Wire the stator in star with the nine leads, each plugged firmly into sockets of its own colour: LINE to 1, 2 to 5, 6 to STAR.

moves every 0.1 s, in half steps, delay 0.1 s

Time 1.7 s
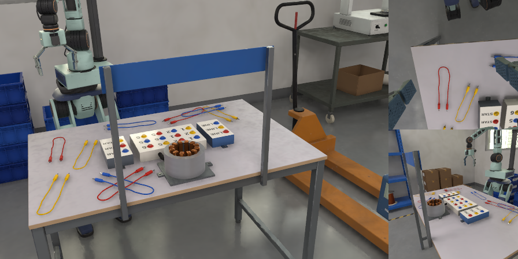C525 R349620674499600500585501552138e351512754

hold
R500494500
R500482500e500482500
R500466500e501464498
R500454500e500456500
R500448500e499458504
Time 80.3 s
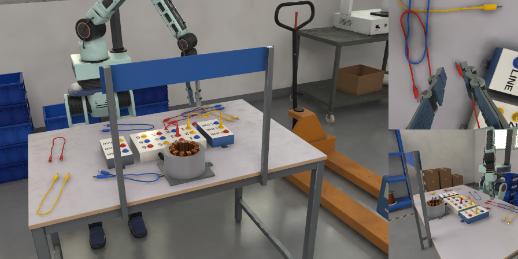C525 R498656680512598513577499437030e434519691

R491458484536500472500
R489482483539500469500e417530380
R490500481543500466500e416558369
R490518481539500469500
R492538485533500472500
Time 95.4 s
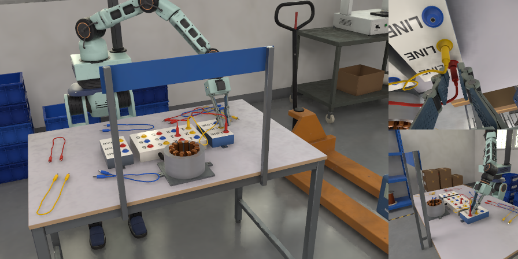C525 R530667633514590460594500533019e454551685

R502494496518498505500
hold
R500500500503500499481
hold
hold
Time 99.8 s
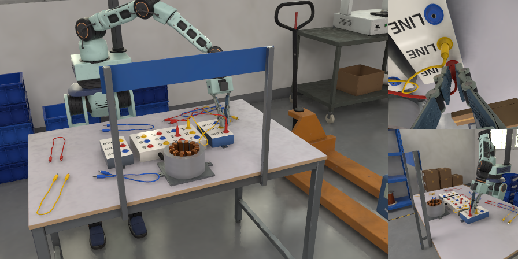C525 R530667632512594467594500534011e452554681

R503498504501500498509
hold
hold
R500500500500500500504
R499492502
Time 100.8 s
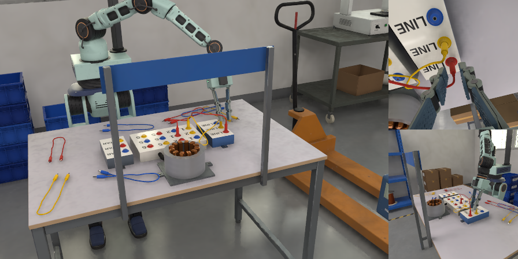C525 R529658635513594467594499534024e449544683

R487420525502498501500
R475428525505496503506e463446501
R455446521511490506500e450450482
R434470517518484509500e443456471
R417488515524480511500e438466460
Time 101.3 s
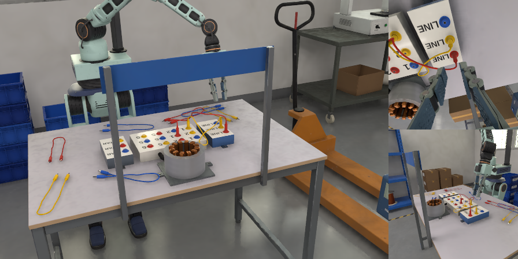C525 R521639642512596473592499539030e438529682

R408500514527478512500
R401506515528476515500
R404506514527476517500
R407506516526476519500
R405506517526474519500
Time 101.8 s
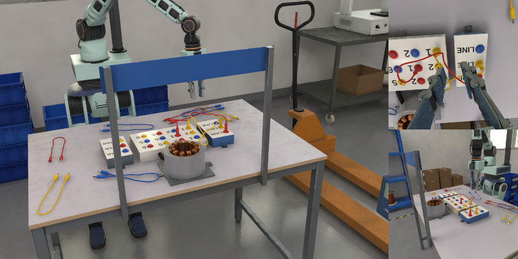C525 R496639646502600498582499557030e422524671

R405504517525474520500
R404502514523476521500
R403504516522476523500
R405502517522476523500e479510475
R406502518521476525500
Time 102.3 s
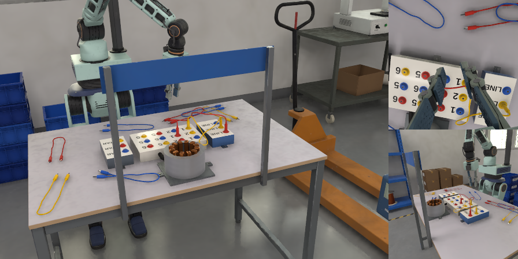C525 R470640651482597517566499575030e414524665

R406504518518476526500
R408506519518476526500
R408512519517476527500
R412526516515476526500
R419538515512478525500
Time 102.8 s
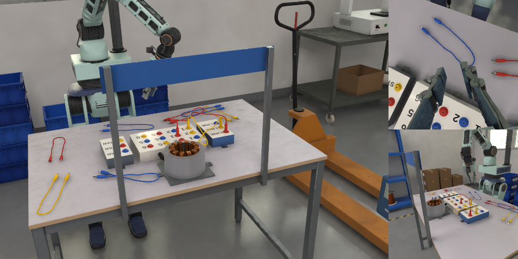C525 R447641655458587525550499587030e412526663

R420550518510480524500
R423558517508480523500
R425560517508480523500e524548477
R425558517508480523500e526554478
R425560517506480523500e529554484
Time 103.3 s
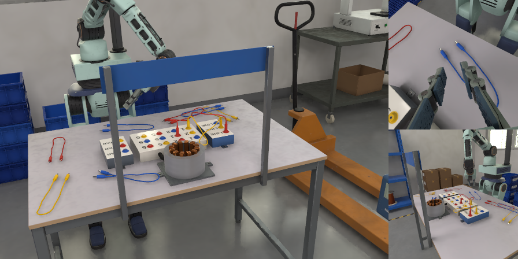C525 R423657660433571522530499595030e419539656

R430560517505480521500
R447554515503486515500
R464548508501490512500
R479538505
R495524502
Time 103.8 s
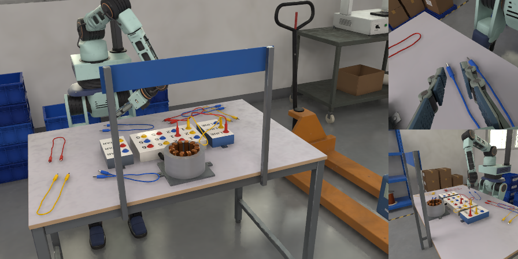C525 R408672664420558514517499599030e426553654

R500510500500500500500
hold
hold
hold
R492508498498492499494
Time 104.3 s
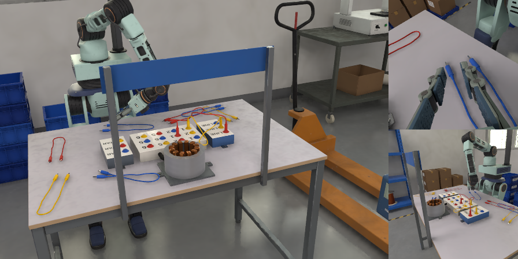C525 R408674664420558514517499599030e427554654

R481516497497484501500
R470522497497478501500
R465528497500474500500
R471528498500478500500
R483524498500486500500
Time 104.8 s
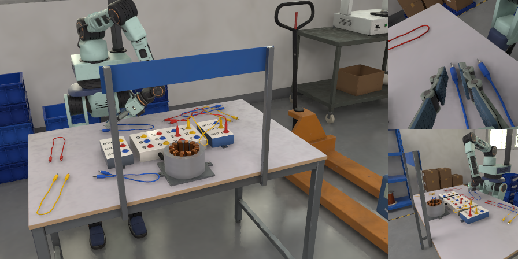C525 R401680663418558498497500600024e431556656

R492518498
R498512499
R500506500
hold
hold
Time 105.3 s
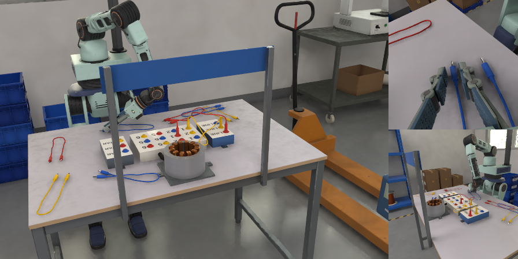C525 R400683663418558496495500600024e432559656

R500500500500500500476
hold
hold
hold
hold
hold
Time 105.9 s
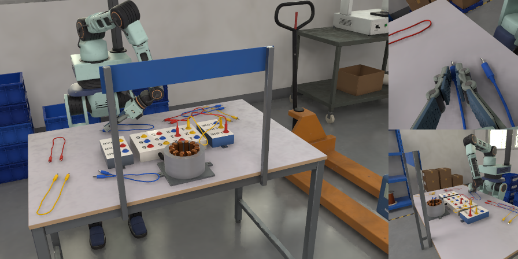C525 R400683663418558496495500600011e432559656

hold
R500506500
R500512500
hold
hold
R500502500
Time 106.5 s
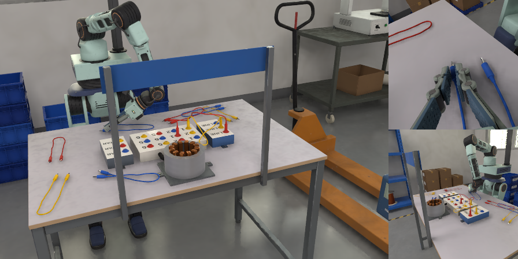C525 R400683663418556495495501600011e433560656

R500486500500500496500
R508460502501500494500e480454503
R520436504499502493500e473432508
R539424507499504488500e466416516
R553420511501504482500
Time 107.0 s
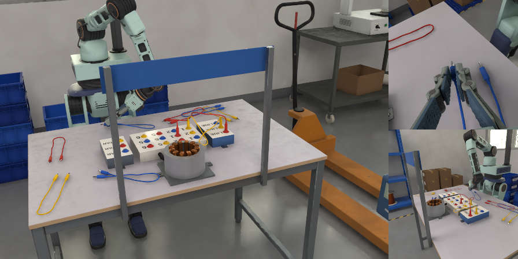C525 R404671664422563496496501600011e427545658

R564416512501504478500
R568416514501506478500
R567418515502506479500
R568418514501506478500
R568418514500506475500
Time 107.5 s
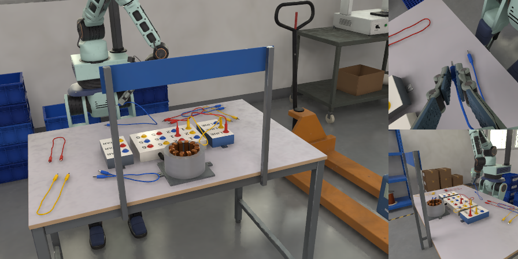C525 R422648668438578499500502600011e415521670

R569422515502506476500
R574438515500508475500e464458533
R577460514500508475500
R578494515499506472500
R585524519498506470500
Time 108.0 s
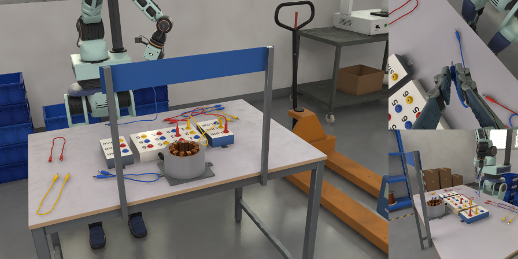C525 R443634672459591501507502600011e407511679

R589542521497508467500
R592550520497508467500
R589550521496506466500
R587550520496506466500
R587550520496508466500
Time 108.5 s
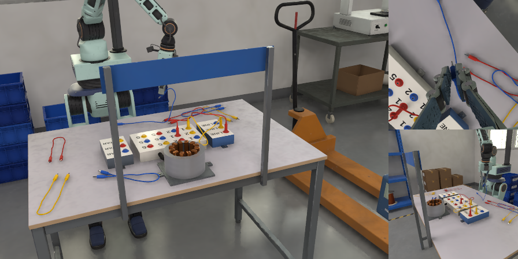C525 R467647677488599500514502599011e414515677

R588550518496508466500e534520500
R584542513495506468500e535516507
R577526505495506468500e531506519
R567492490494506469500e509490521
R555460473495506472500
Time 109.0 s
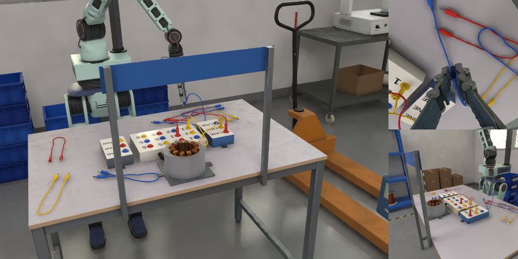C525 R489654679517598495520501598011e422517680

R547436459495506475500
R544424451494506477500
R541426449493504478500
R542436448494504477500
R544472449494506477500
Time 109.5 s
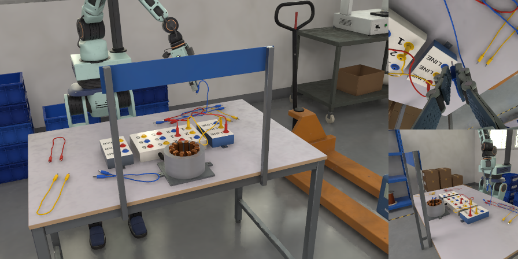C525 R501636667538592489525501597011e412510682

R544512449494506477500
R539544453493506478500
R532558462493504483500
R521548473495504488500
R511530483497502494500
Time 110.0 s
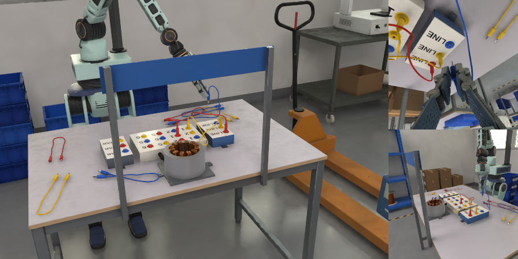C525 R511645655553583483529500596011e427516688

R505516491497500496500
hold
hold
hold
hold
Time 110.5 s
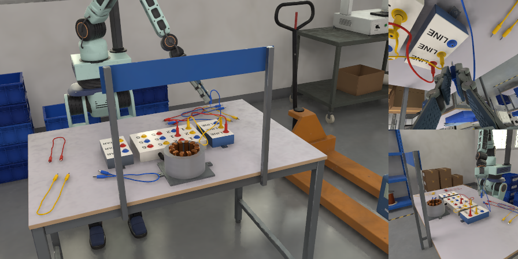C525 R512647654554582483529501596011e430517690

R504514500
R512528499
R519542499
R522548498
R519548499500502500500
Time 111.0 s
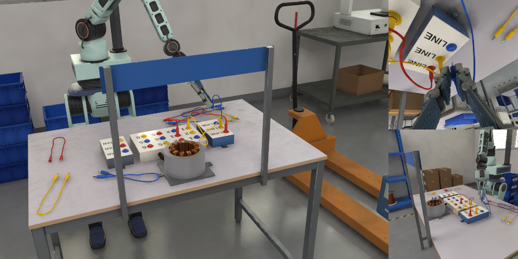C525 R515656654554582483529501596011e438523690

R517546498
R510534499
R503522499
R499514502
R500510500
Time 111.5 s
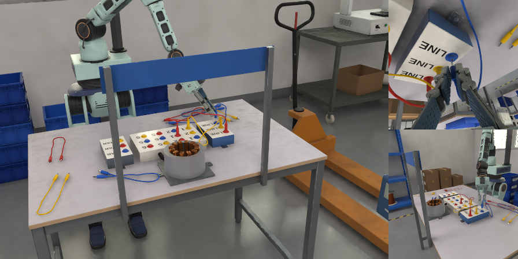C525 R518664654554582483530501595011e444530691

R500510500
R500510500
hold
hold
hold
R498510499
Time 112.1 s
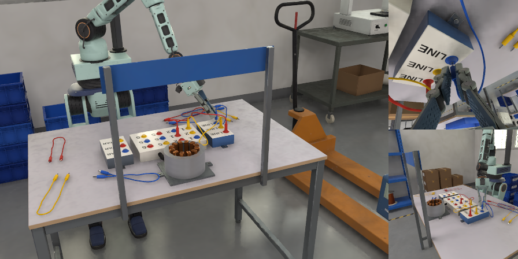C525 R518666654554582483530500595011e445531691

R498518499
R498524499
R496524498
R496528500
R496530500
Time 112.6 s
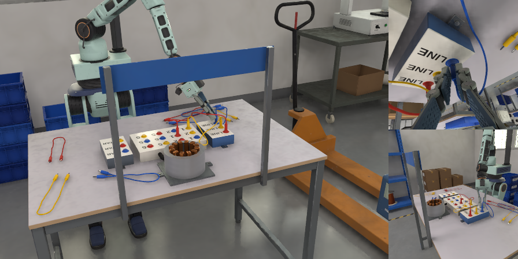C525 R518668654556581482530500595011e447533692

hold
R496516500
R497506501
R498496499
R498494499
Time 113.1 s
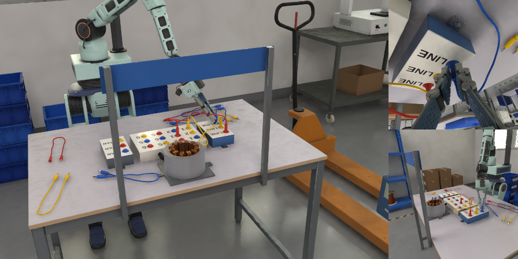C525 R518669654555582482530501595011e448534692

hold
hold
hold
hold
R498498499
R498500499500500500510
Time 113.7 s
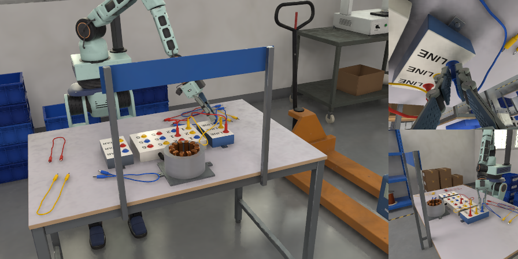C525 R518669654554582483530501595011e447534691

R498500499500500500509
hold
hold
R499500502500500500504
R496494503
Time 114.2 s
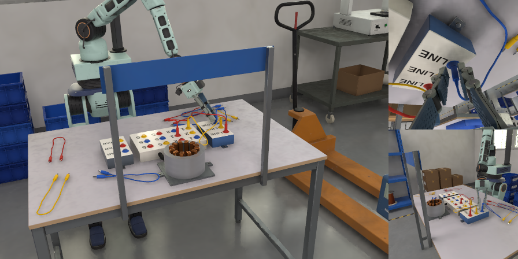C525 R518669654554582483530501595021e447534691

R491484504
R480466507
R470448509
R460430510
R457422513502500501506
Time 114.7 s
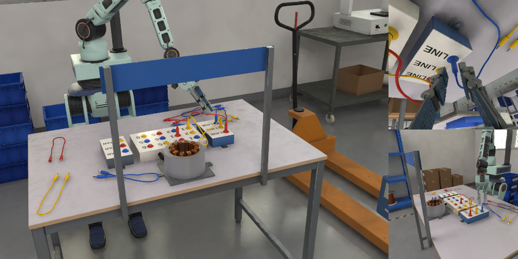C525 R511657656554582482530501595024e439523693

R457428516503498506500
R462440516504498514500
R468458512504500518500
R476474507505500521500
R481482506508498523500
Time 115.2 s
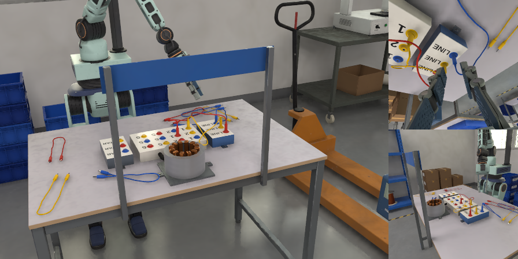C525 R502643659545588484530501595030e421512688

R481486506510498524500
R476490510511500531500
R471496516514498542500
R466500516516498550500
R465500515518498551500e541550470
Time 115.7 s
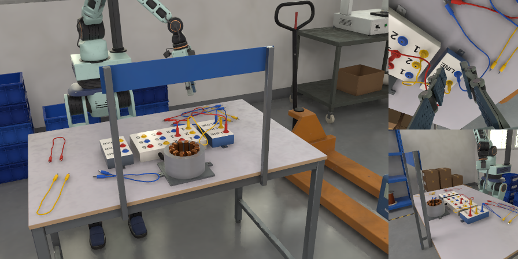C525 R494640662516599494529501596030e413517673

R465502518516498550500e551556477
R465504515515500551500e562560486
R462504516515500553500e570566492
R462504516515498553500
R463512514514498551500
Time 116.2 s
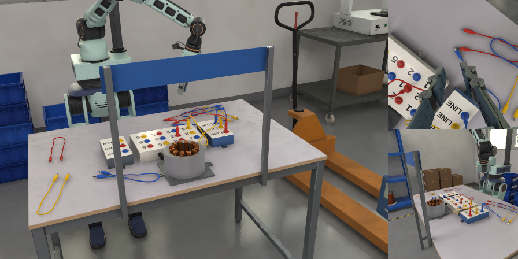C525 R483641667464592511528499596030e431536668

R466524513513498548500
R468546512512498541500
R475564509508498532500
R481562506504500522500
R488548505503500515500
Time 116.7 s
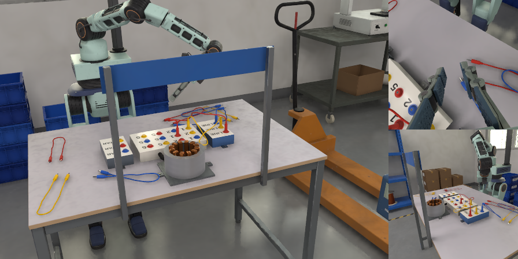C525 R476653670435573519527499596030e446559669

R494526503
R497512501499500502500
hold
hold
R502484501
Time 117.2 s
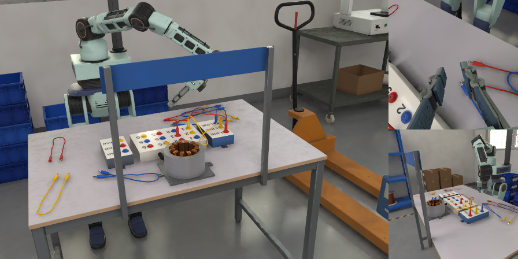C525 R475657670432571519527500596030e448563669

R502466501497498501500
R508448502496494498500
R518438505497490496500
R533450511498480495500e510478524
R547474514500470491500
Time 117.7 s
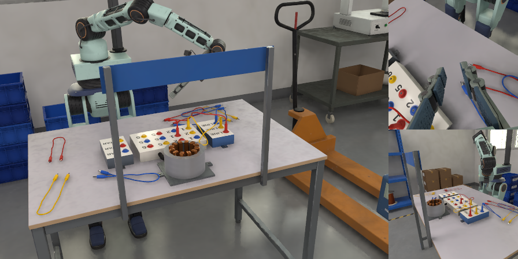C525 R479644671433573512519501598030e448555673

R546512516500472491500
R539546512499478493500
R521578507498486495500
R508594502499494497500
R500598500
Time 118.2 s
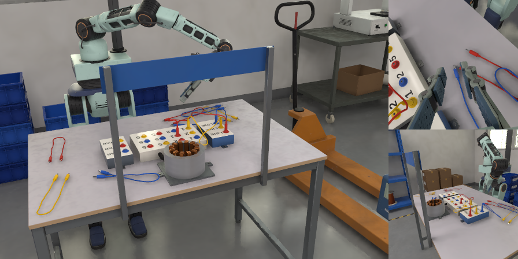C525 R488658674436577500501501600030e454564679

R502592501
R502568501
R500544500
R501520498
hold
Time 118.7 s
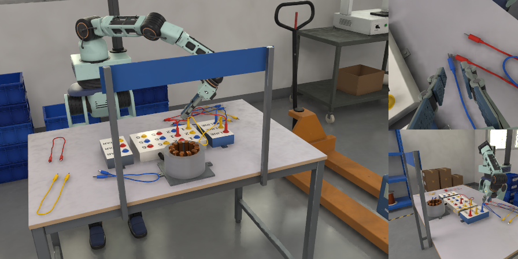C525 R488674674436576500501501600030e457576680

hold
hold
R491506500500498500488e492498489
R479512500500494500500
R467520498500492500500
